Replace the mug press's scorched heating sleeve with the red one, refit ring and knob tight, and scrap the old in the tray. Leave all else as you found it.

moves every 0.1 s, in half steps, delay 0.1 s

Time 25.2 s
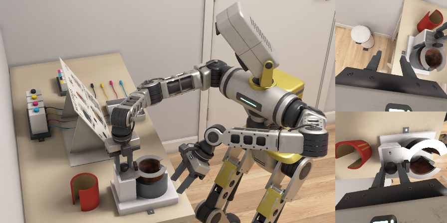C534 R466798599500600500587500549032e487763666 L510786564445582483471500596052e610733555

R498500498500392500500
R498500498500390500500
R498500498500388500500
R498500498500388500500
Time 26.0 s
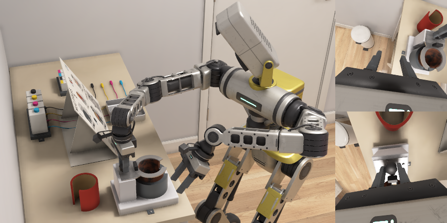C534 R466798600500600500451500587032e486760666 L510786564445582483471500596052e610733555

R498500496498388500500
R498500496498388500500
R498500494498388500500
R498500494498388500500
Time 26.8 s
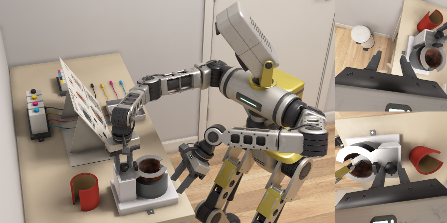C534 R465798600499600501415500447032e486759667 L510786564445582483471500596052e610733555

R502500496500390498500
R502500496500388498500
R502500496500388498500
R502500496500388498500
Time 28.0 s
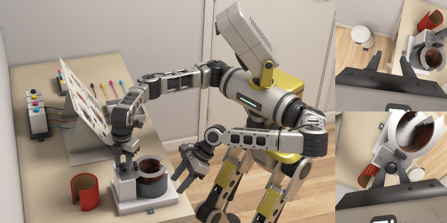C534 R465798599500600500590500456032e486757667 L510786564445582483471500596052e610733555

R500500500500502500512
hold
hold
R500500500
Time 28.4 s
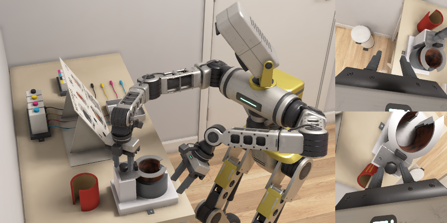C534 R465798599500600500590500456044e486757667 L510786564445582483471500596052e610733555

R500500500500506500500
R500500500500536500500
R500500500500570500500
R500500500500594500500
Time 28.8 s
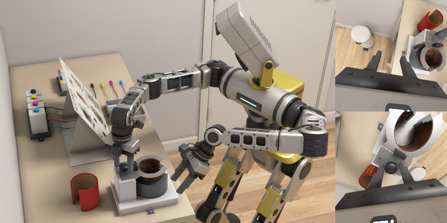C534 R465798599500600500585500447044e486757667 L510786564445582483471500596052e610733555

R500500500500604500500
R500500500500608500500e500510496
R500500500500610500500
R500500500500610500500
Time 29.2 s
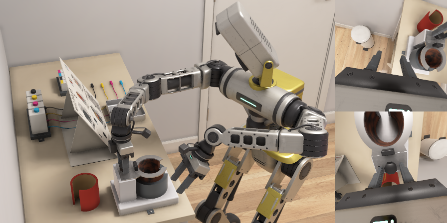C534 R465798599500600500528500404044e486758667 L510786564445582483471500596052e610733555

R500500500500610500500
R500500500500610500500
R500500500500610500500
R500500500500610500500
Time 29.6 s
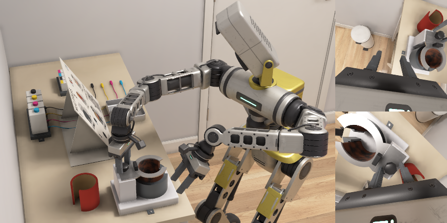C534 R465798599500600500449500414044e486759667 L510786564445582483471500596052e610733555

R500500500500610500500
R500500500500610500500
R500500500500610500500
R500500500500610500500
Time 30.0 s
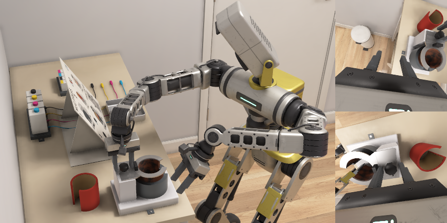C534 R465798599500600500403500477044e486759667 L510786564445582483471500596052e610733555

R500500500500608500500
R500500500500608500500
R500500500500610500500
R500500500500610500500
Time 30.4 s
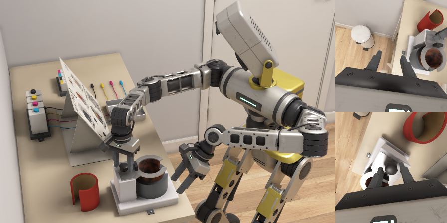C534 R465798599500600500416500554044e486760666 L510786564445582483471500596052e610733555

R500502500502610500500
R500502500502610500500
R500500500500610500500
R500498500500610500500e500512498
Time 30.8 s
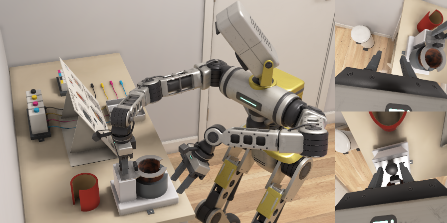C534 R465798599500600500482500598044e487760666 L510786564445582483471500596052e610733555

R500500500500610500500
R500500500500610500500
R500500500500608502500
R500500500500600500500
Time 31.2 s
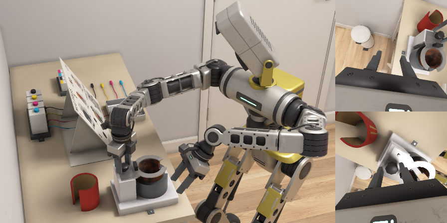C534 R465798599500600500558500581044e487762666 L510786564445582483471500596052e610733555

R500500500500586500500
R500500500500554500500
hold
hold
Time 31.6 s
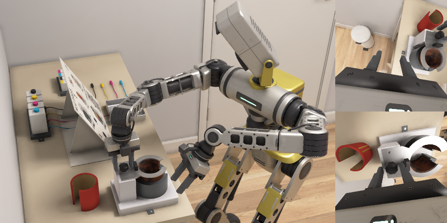C534 R465798599500600500594500534044e487763665 L510786564445582483471500596052e610733555

hold
R500500500500500500460
R500500500500500500460
R498500500500500500467
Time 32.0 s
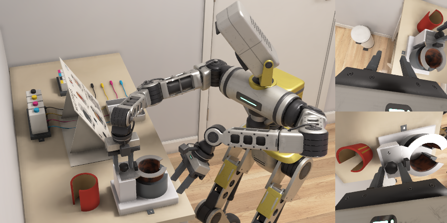C534 R466798599500600500595500533033e487763665 L510786564445582483471500596052e610733555

hold
R498500500500480500500
R498500500500446500500
R498500500500416500500
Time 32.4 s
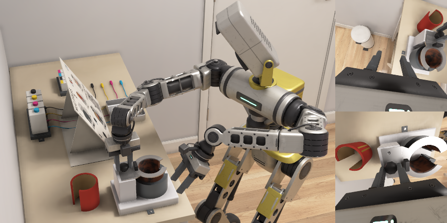C534 R466798599500600500591500542032e487763665 L510786564445582483471500596052e610733555

R498500500500400500500
R498500500500392500500
R498500498500390500500
R496500498500388500500
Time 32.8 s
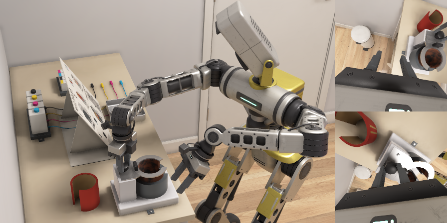C534 R466798600500600500539500592032e487762666 L510786564445582483471500596052e610733555

R496500498500388500500
R496500498500390500500
R496500498500390500500
R496500496500388500500
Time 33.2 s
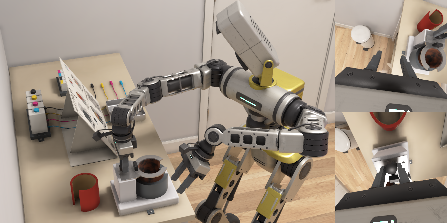C534 R466798600500600500461500592032e486761666 L510786564445582483471500596052e610733555

R496500496500388500500
R498500496498390500500
R498500494498390500500
R498500494498388500500
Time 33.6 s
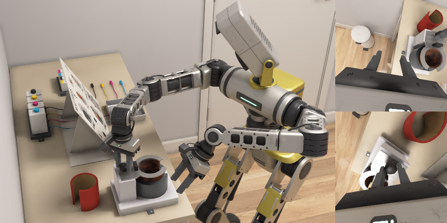C534 R466798600500600501407500536032e486759667 L510786564445582483471500596052e610733555

R498500494498388500500
R500500494498388500500
R500500494498388498500
R500500494498388498500
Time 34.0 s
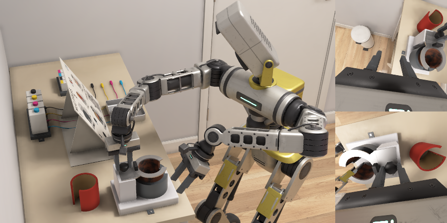C534 R465798600500600501410500457032e486758667 L510786564445582483471500596052e610733555

R500500494498388498500
R502500494500388498500
R502500496500388498500
R502500496500388498500
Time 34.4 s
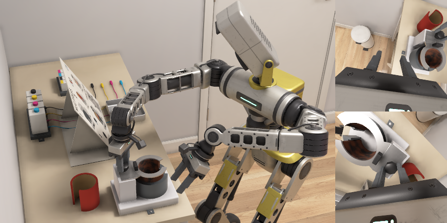C534 R465798600499600500469500405032e486758667 L510786564445582483471500596052e610733555

R502500496500390498500
R502500498500390498500
R502500498500388498500
R502500498502392500500
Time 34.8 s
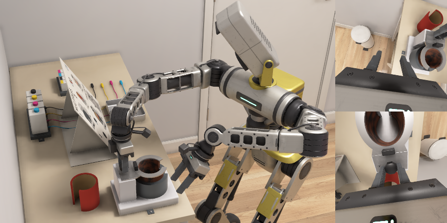C534 R465798600500600500547500412032e486757667 L510786564445582483471500596052e610733555

R502500498500402500500
R502500498500428500500
R500500500502466500500
hold
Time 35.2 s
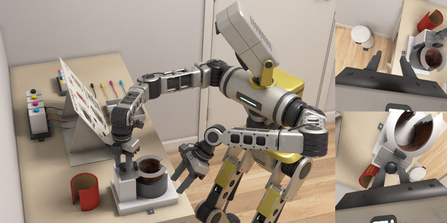C534 R465798599500600500589500455032e486757667 L510786564445582483471500596052e610733555

R500500500500500500500
hold
hold
R500500500500500500512
hold
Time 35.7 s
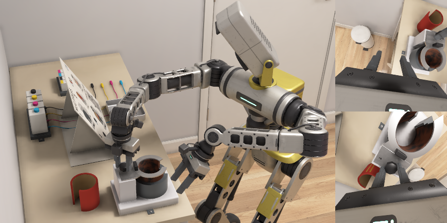C534 R465798599500600500590500456035e486757667 L510786564445582483471500596052e610733555

hold
hold
R500500500500520500500
R500500500500554500500
R500500500500584500500
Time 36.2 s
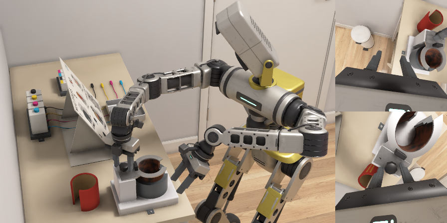C534 R465798599500600500587500451044e486757667 L510786564445582483471500596052e610733555

R500500500500600500500e500508496
R500500500500606500500
R500500500500610500500
R500500500500610500500
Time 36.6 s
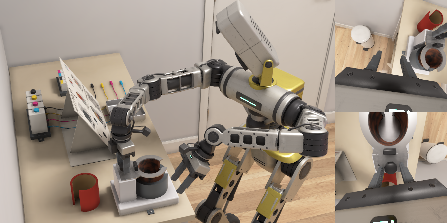C534 R465798599500600500536500407044e486758667 L510786564445582483471500596052e610733555

R500500500500610500500
R500502500500610500500
R500500500500610500500
R500500500500610500500
